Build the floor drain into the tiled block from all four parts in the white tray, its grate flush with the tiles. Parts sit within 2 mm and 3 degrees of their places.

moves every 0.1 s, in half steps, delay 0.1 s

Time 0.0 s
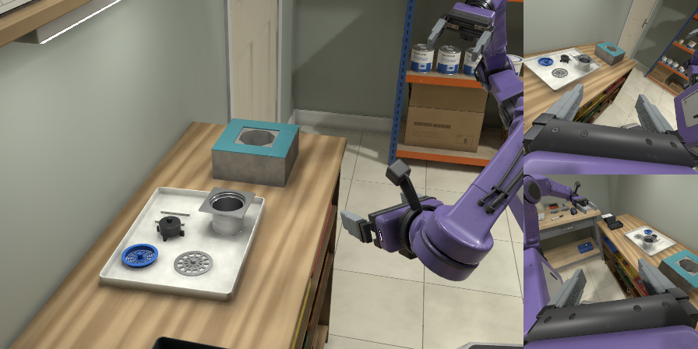C530 R608606579444541428419490558094e670650659 L544627449476537590594487531094e616586456

hold
B504500504
B515500513
B530501527
L492506497 B543502539
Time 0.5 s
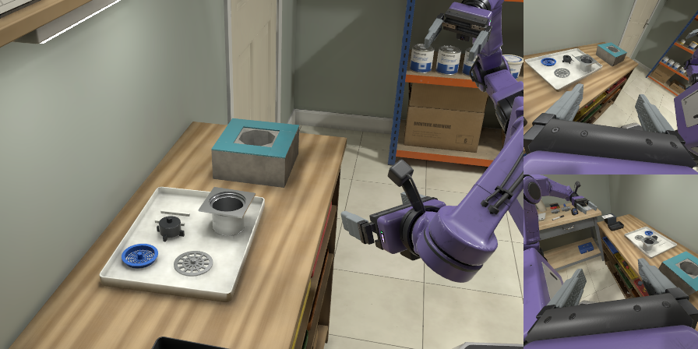C530 R604606578445541427418490556094e665650660 L543627447473537589593487533094e614586456

B553502548
B559503552
R499500496 L502500498 B561503554
B558503551
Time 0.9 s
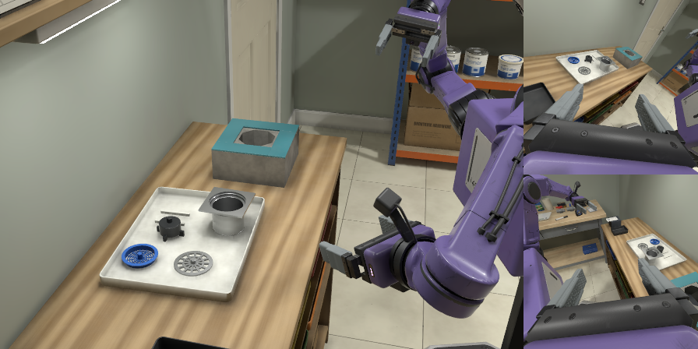C530 R569606565459541419409490541094e615650656 L531627425459537583587487548094e600586446

B551502544
B540501536
R506498503 L504496501 B526501523
B511500511
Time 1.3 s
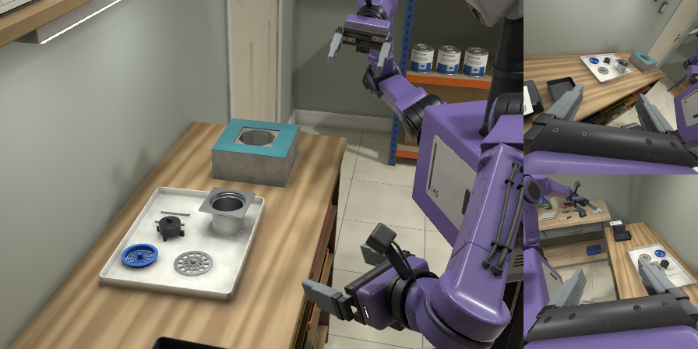C530 R546607553468542415405490531094e583650649 L524628410451537579581486557094e592586438

L505494505
hold
hold
hold
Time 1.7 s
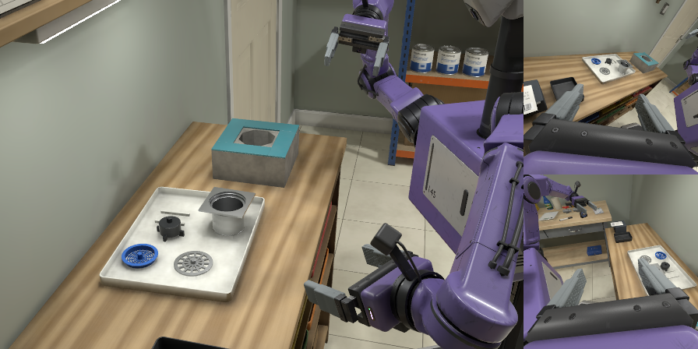C530 R547606554468541415405490531094e583650648 L525627411450537579581487557094e591586438

R498500498 L498502498
hold
hold
R498500500
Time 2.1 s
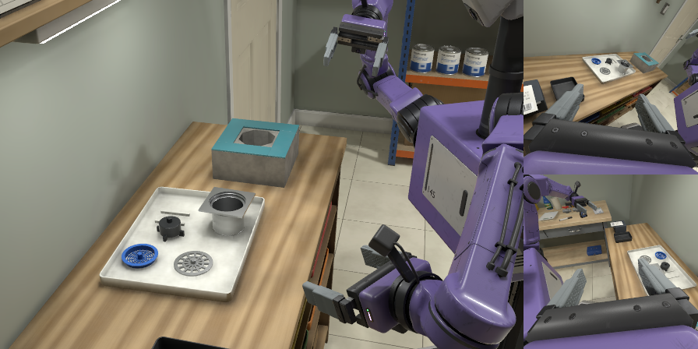C530 R547606554468541415405490531094e583650648 L525627410450537579581487557094e591586438

R488502500501502496500
R469504498506508487500
R447508499511514476500
R421512496516520466500
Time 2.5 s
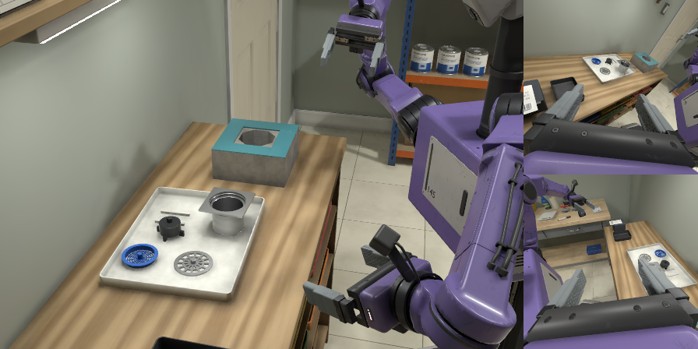C530 R543607554468545417406495534094e581647648 L525627410450537579581487557094e591586438

R398522491520528455500
R377536486525536446500
R360552478530544441500e413414451
R349568472536550437500e396418433
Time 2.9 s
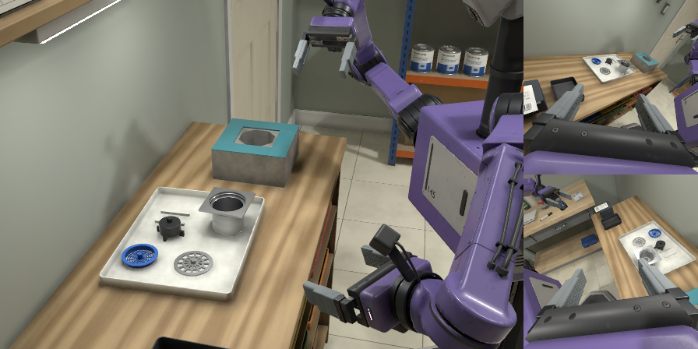C530 R528610552469561427413512547094e574638645 L525627410450537578581487558094e591586438

R346588462540556436500e384428415
R349606456542560436500e382440399
R362622450544564440500e382458387
R380632447547564447500e389476380
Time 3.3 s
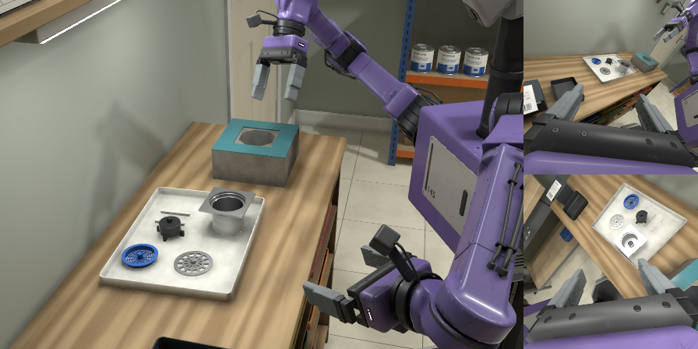C530 R500627546480587456444527578094e552623629 L524627410450537578581487558094e591586439

R400638445548564453500e399494376
R420634446545560462500e411508379
R441624449540554470500e427518389
R458608455535544477500e443522403
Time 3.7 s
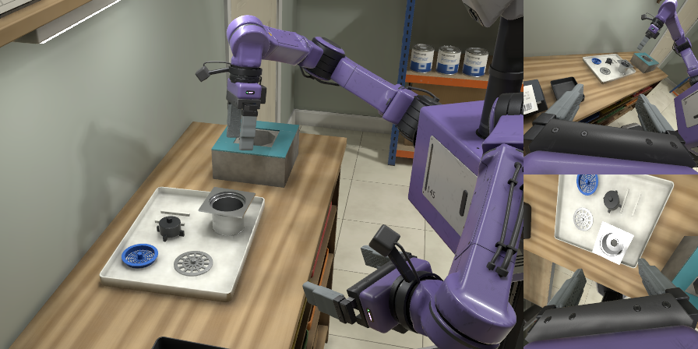C530 R487646538492598482475516596094e539622613 L524627410450537578581487558094e591586439

R473588463530534484500e459522421
R484564474521524489500e472518441
R492538485514516496500e483516466
R497516494506508499500e492508485
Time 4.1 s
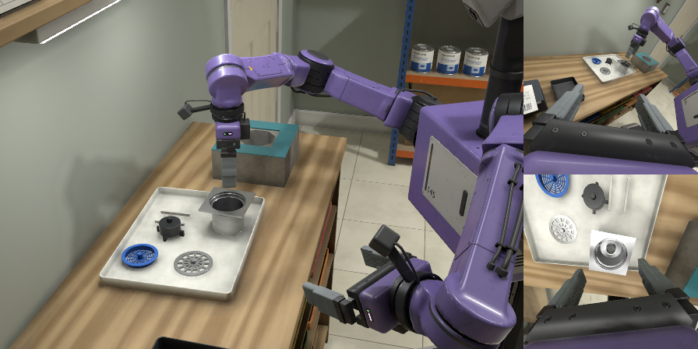C530 R482660532500600498495502600094e531626599 L524627410450537578581487558094e591586438

R500504498e497502496
hold
hold
hold
R498508500500500500460
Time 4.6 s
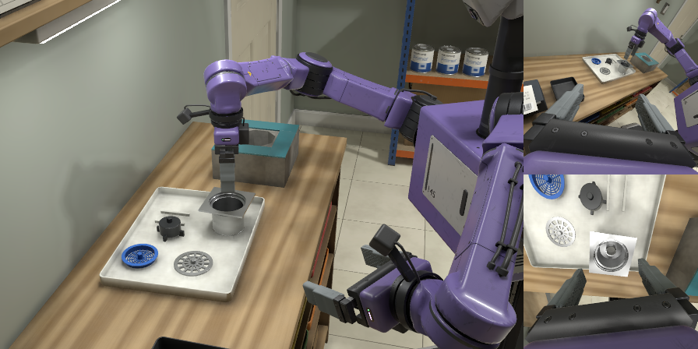C530 R482661532500600500497500600094e530627597 L524627410450537579581487557094e591586438

R498518500500500500460
R498526502500500500460
R496528503500500500478
R498528502
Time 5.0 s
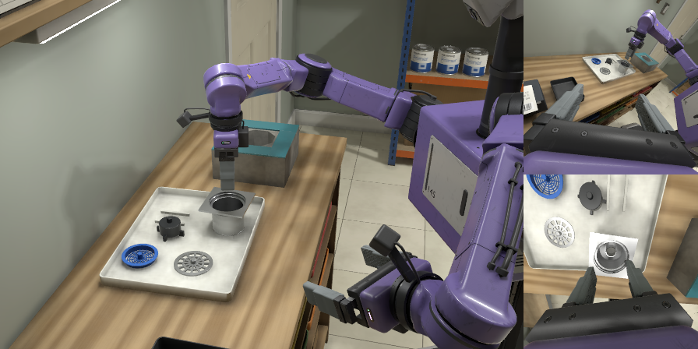C530 R482664532500600500497500600045e530628598 L524627410450537579581487557094e591586438

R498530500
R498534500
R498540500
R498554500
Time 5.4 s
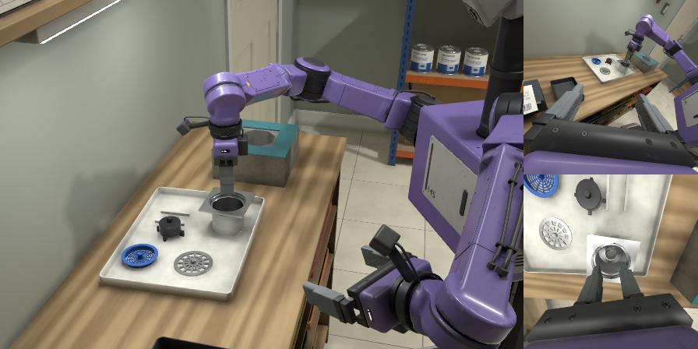C530 R481669532500600500497500600032e529631599 L524627410450537579581487557094e591586438

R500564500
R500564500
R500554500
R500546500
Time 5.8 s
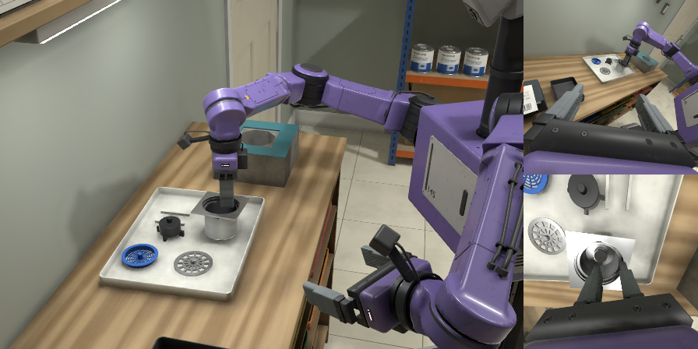C530 R481678532500600500498500600032e529636600 L525627410450537579581487557094e591586438

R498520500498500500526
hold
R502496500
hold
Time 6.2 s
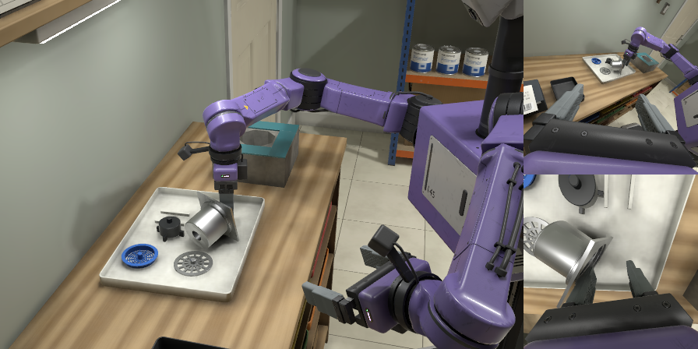C530 R481682532500600500497500600058e529638601 L524627410450537579581487557094e591586438

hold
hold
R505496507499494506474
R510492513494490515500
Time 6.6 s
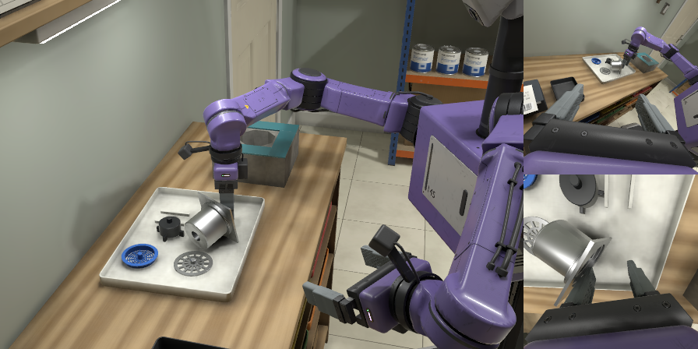C530 R481682532500600500497500600058e529638601 L524627410450537579581487557094e591586438

R510490511489482524500
R505492505486478530500
R498494498484474534500
R495496495485472536500
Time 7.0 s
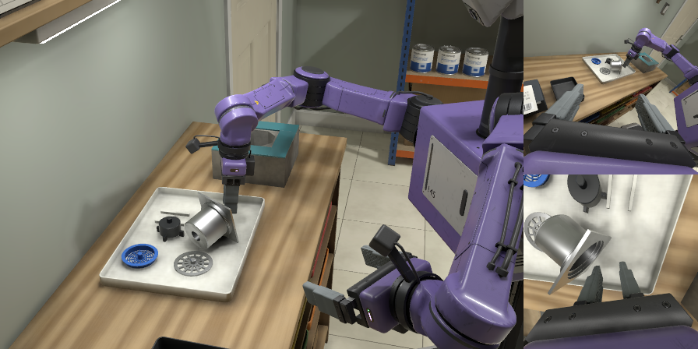C530 R482681533487599493487505599032e532640609 L525627410450537579581487557094e591586438

R493496493483472539500
R495494493483472539500
R495494493483472537500
R495494491483472537500
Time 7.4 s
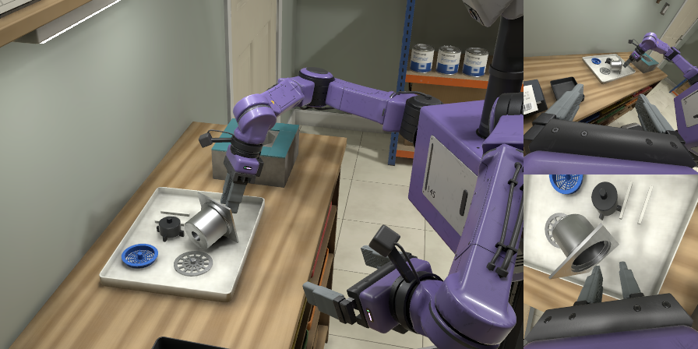C530 R481680532468593481470509595032e536643618 L524627410450537579581487557094e591586438

R495494491483472537500
R495494491481472539500e535532548
R497492490481472539500e538532543
R497492490481472539500
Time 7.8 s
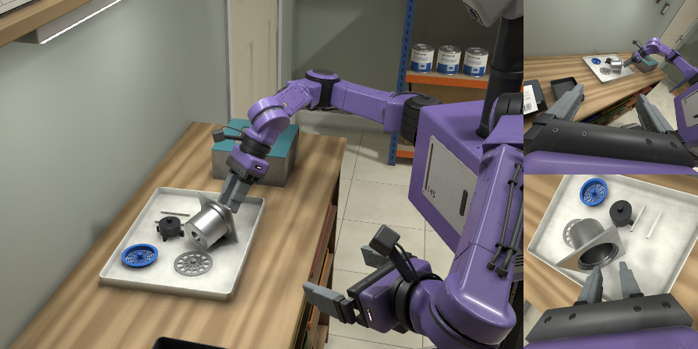C530 R480679530454582466453510588032e542648625 L524627410450537579581487557094e591586438

R499492490483472539500
R499490490483472539500
R499492490483472537500
R499492490482474535500
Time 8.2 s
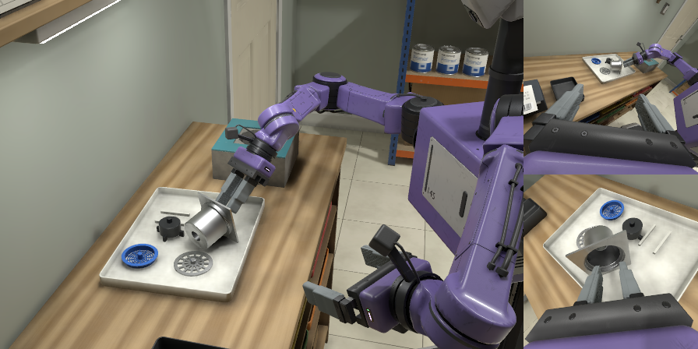C530 R480678529445569452440507580032e547651630 L524627410450537579581487557094e592587438

R501492492486476530500
R501492494487482526500
R501494496492488517500
hold
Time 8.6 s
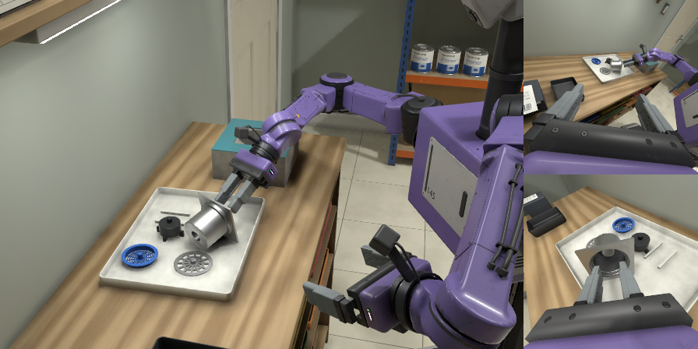C530 R480677528441554439429501570032e552653634 L524627410450537579581487557094e592587438

R500500500
hold
hold
hold
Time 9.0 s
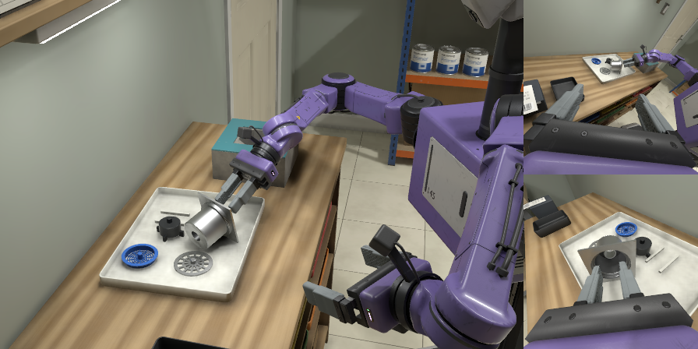C530 R480677527441550437427500568032e553654635 L524627410450537579581487557094e592587438

R488510489
R479520479
R472526469
R471526468
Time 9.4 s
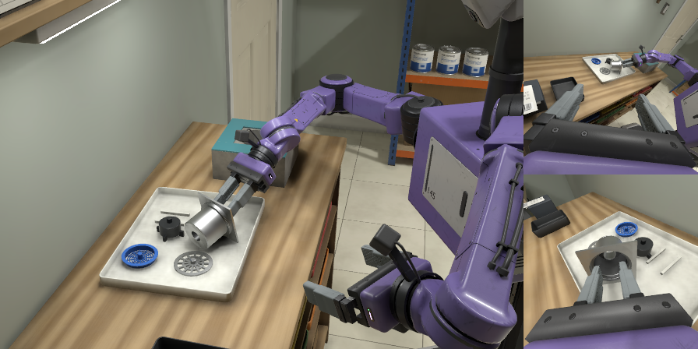C530 R477679525441550437427500568032e550655633 L524627410450537578581487557094e592587438

R474524471
R476520475
R484514484
R491506491500500500506
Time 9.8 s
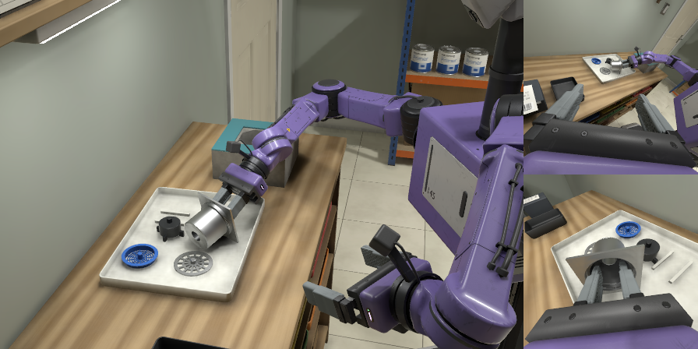C530 R473682521441550437427500568032e547656630 L524627410450537578581487557094e592587438

R498502498
hold
R499496496
R495492495
R490488489
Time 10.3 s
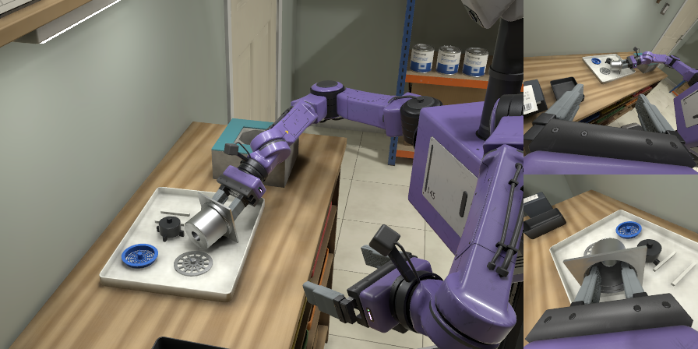C530 R473683520441550437427500568038e546657628 L524627410450537579581487557094e592587438

R488486487
R486486484
R486486484
R486488486e488504485
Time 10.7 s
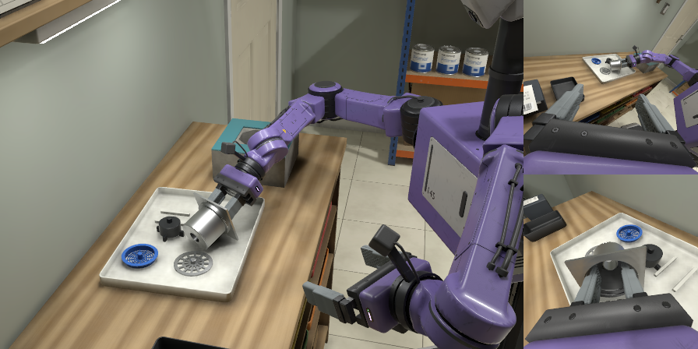C530 R471681518441551437427500568038e544656626 L524627410450537579581487557094e592587438

R488490489e493506491
hold
R497496496500500500520
hold
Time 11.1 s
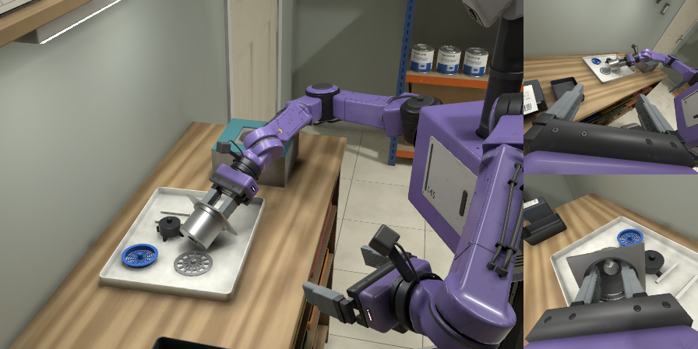C530 R469680516441551437427500568038e542657624 L524627410450537579581487557094e591586438

hold
hold
hold
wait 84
R502480502502500498500
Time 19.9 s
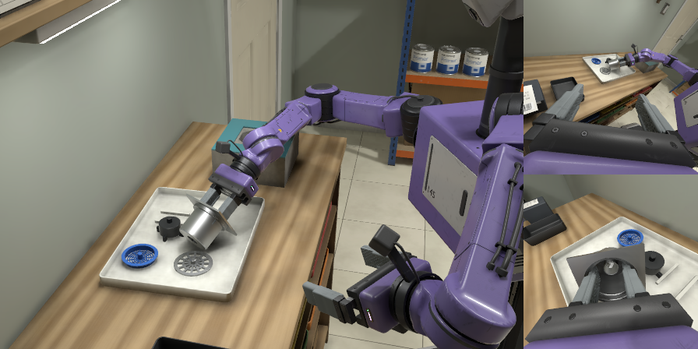C530 R469679516441551437427500568041e542657624 L524627410450537579581487557094e591586438

R505460505507502493500
R506442511516504486500
R508436517525508476500
R511440523528512470500
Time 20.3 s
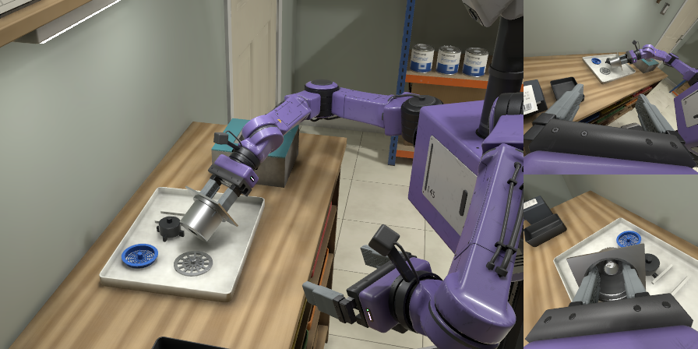C530 R469674517443557441428500569041e541654623 L524627410450537579581487557094e591586438

R514446526528518466500
R514456530526522466500
R514460532524526465500
R517466534524526465500
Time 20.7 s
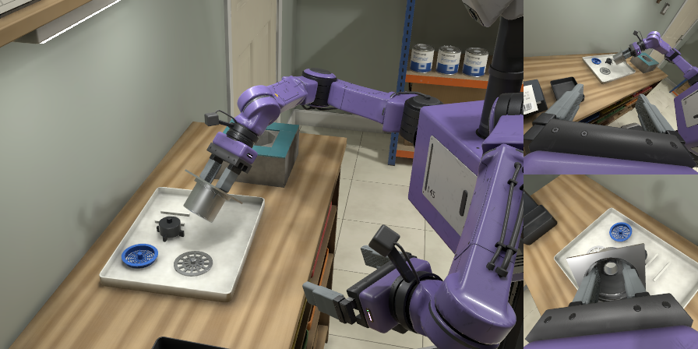C530 R471664522451577458437502577041e536642617 L524627410450537579581487557094e591586438

R515466538524528465500
R517470540524528465500
R518470542522528465500
R518474544524528465500
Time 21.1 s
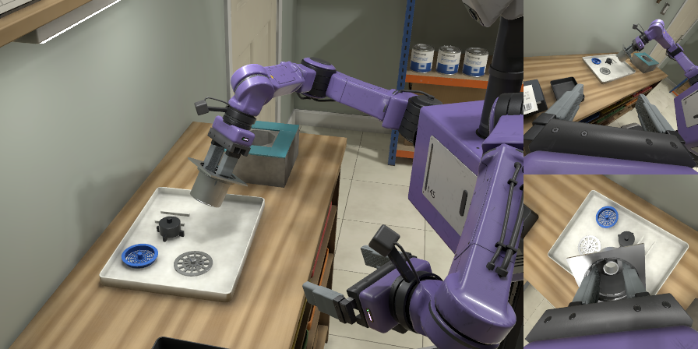C530 R473660528461588474448503585042e535635613 L524627410450537579581487557094e591586438

R519476550522528467500
R523476568518530469500
R530476589513534474500
R535482614509536479500
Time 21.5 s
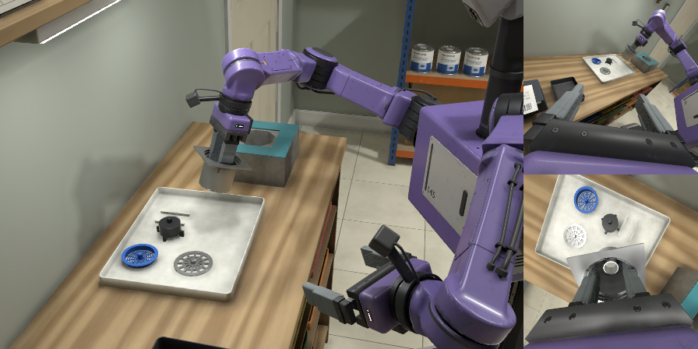C530 R477656536475596489463501593042e535627609 L524627410450537579581487557094e591586438

R540490630506536481500
R541496640504536481500e551512578
R541500642502536484500
R541500642502538484500
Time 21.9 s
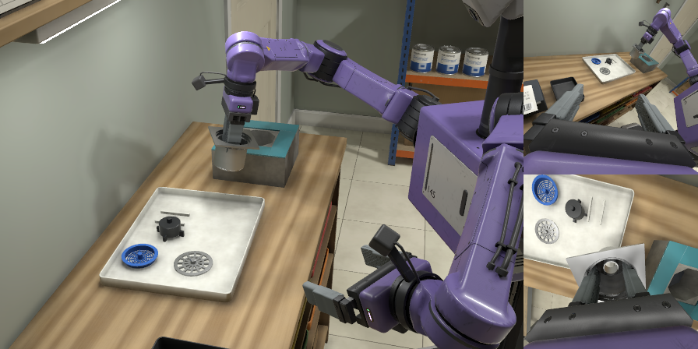C530 R484654560485599496485502599042e544627622 L524627410450537579581487557094e591586438

R541502642502538484500
R541500644502538484500
R541502642502536484500
R541502638502536484500
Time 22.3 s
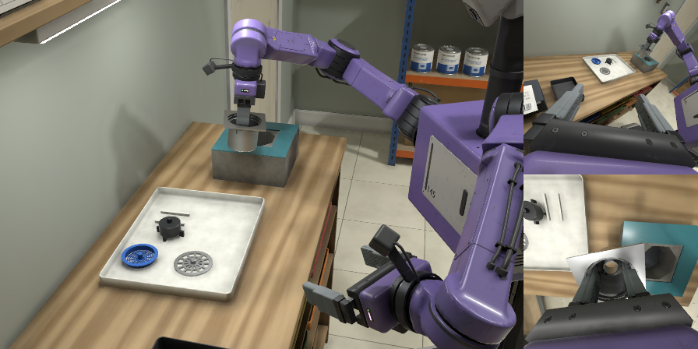C530 R490654583493600499506502600042e554630634 L524627410450537579581487557094e591586438

R540502630502534484500
R533508609502528486500
R525514583503522490500
R515522552503514494500
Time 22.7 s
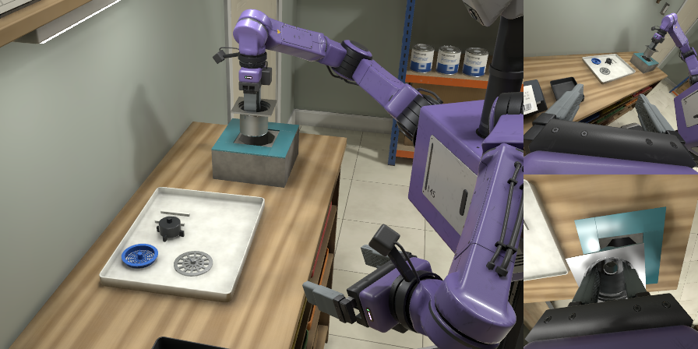C530 R495655600500600499521501598042e561633639 L524627411450537579581487557094e591586438

R508524527
R504518512
hold
hold
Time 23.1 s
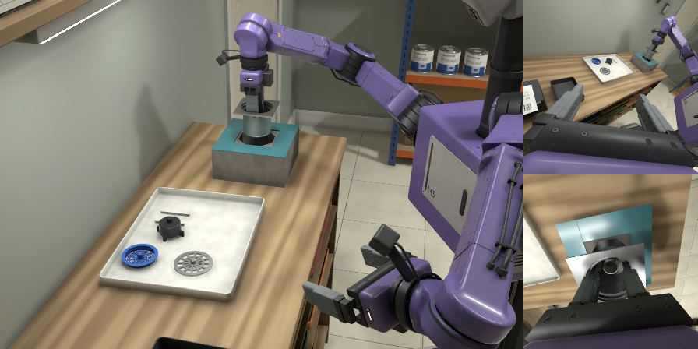C530 R497658605502600500525499597043e564636641 L524627410450537579581487557094e591586438

hold
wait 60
R502528498498502498500
R502556498497502496500
R502576498496502497500
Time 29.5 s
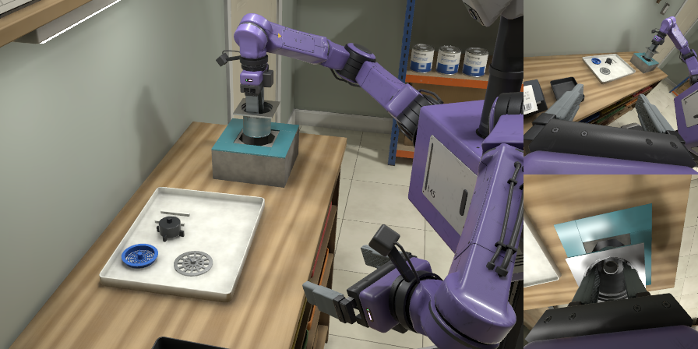C530 R497661605503600500526499597043e565637642 L524627410450537579581487557094e591586438

R500576500496502497500
R502564500
R502552498498500498500
R502536498
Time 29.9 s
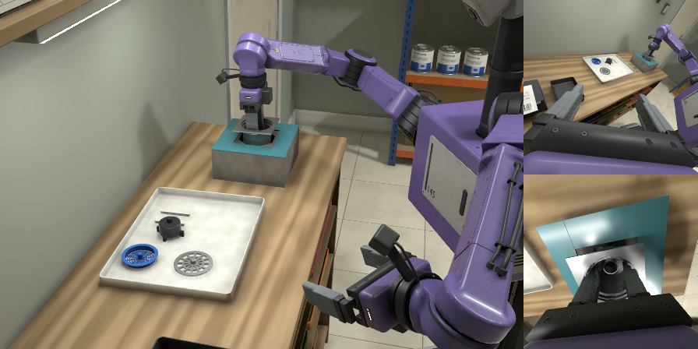C530 R497673605504600498527501596043e567641643 L524627411450537579581487557094e591586438

R502524498498500498500
R502516498
R502514500
R500508502
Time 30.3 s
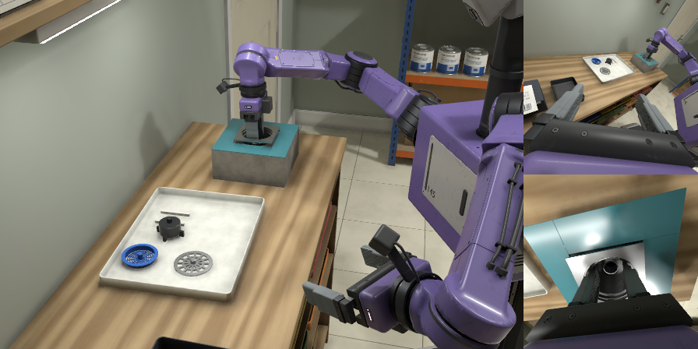C530 R497677605505600497527501596043e567642643 L524627410450537579581487557094e591586438

R499504504
R499502504
R498504502502500502500
R500506500504500503500
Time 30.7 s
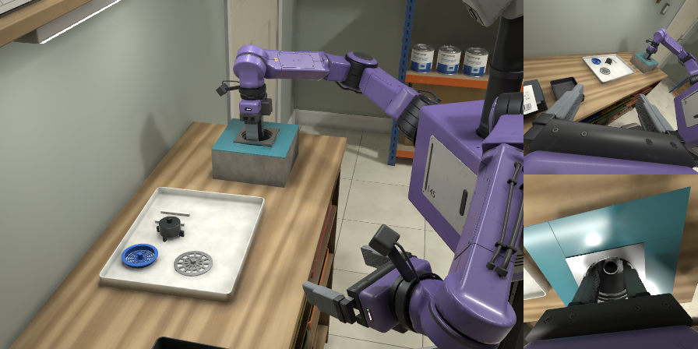C530 R497678605505600497527501596043e567642643 L524627410450537579581487557094e591586438

R500508498507500505500
hold
hold
R502502498
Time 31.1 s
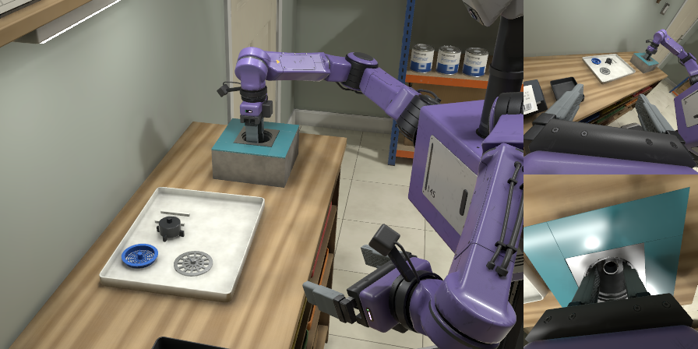C530 R497679605503600500527499596043e568642644 L524627411450537579581487557094e591586438

hold
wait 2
R502502500500500500490
hold
R500500500
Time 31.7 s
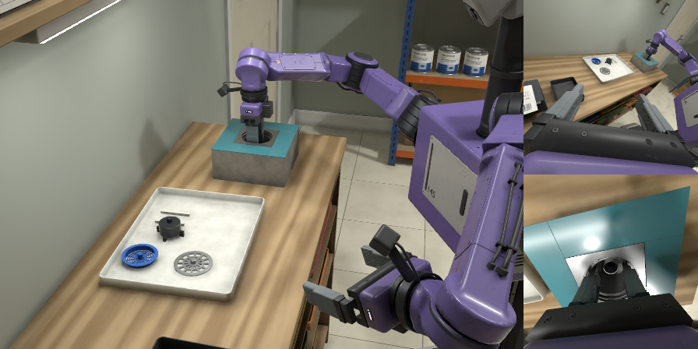C530 R497680605503600500527499596033e568643644 L524627410450537579581487557094e591586438

hold
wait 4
R502476500
R499450496
R490422483501496508500
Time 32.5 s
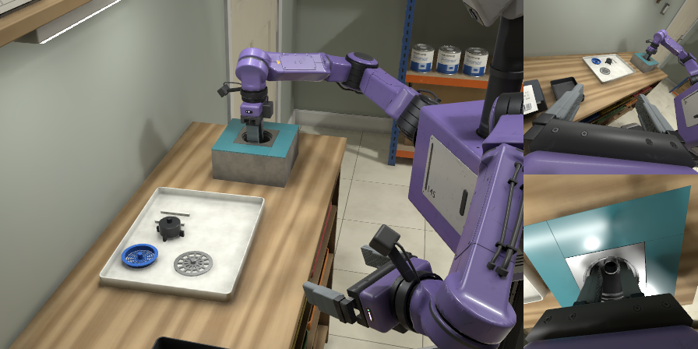C530 R497679605503600500527499596033e568642644 L524627410450537579581487557094e591586438

R479412464502494514500
R463428434503492522500
R449454406503490524500
R440480387503490524500e438474458
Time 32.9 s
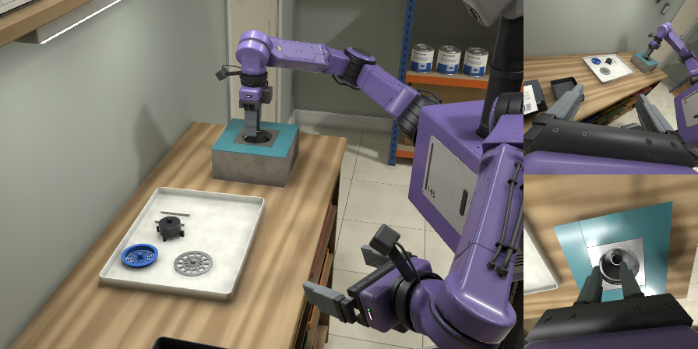C530 R493665599495600501524500597033e562636640 L525627410450537579581487557094e591586438

R437494379503490524500e435476452
R435502376503490524500e432482447
R435504376501490526500
R435504374501492526500
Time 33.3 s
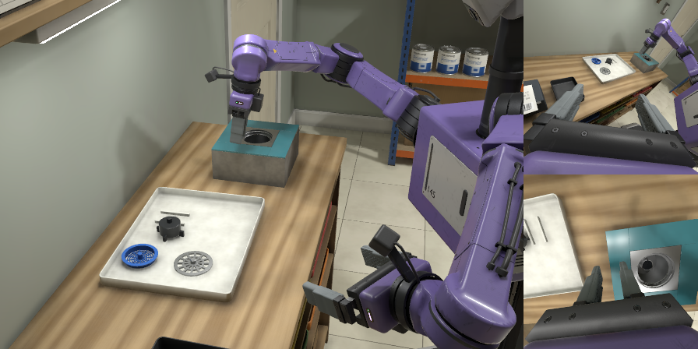C530 R484664582483599503519500598033e554633634 L524627410450537578581487558094e591586438

R435504374501492526500
R435504374501490526500
R435502376501490526500
R435502376501490526500
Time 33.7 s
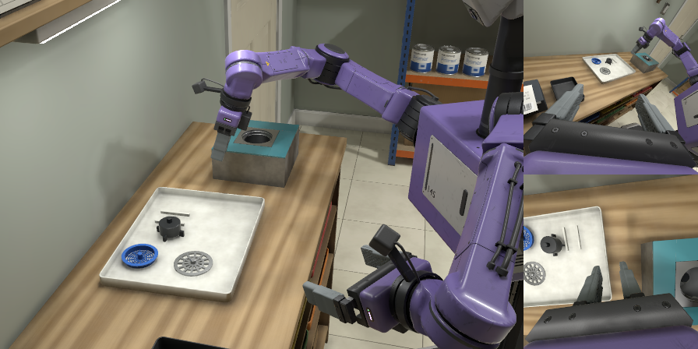C530 R472664559468595504513500599033e540629619 L524627410450537578581487558094e591586438

R437502375501490524500
R435504376501490526500
R433512380501490526500
R430528398501490526500
